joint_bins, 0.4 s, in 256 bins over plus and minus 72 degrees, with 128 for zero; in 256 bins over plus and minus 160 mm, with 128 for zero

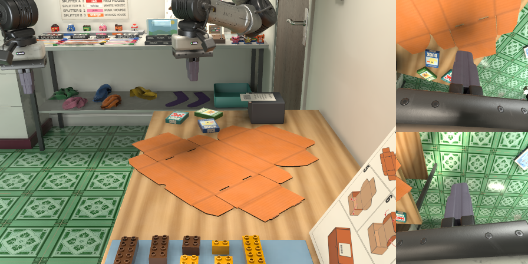R joints 40 33 -63 103 50 -93 46, 451 -149 234, 0 0 -100, 21 -98 0, 0. L joints 8 35 -29 119 36 -105 53, 368 242 235, 0 0 -100, 21 -98 0, 0. Torso joints 555. Base. Camera 1403 246 510, -92 1 -39, 1 100 -1

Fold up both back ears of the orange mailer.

128 128 128 128 128 128 128 0 128 128 128 128 128 128 128 0 128 133 128 131
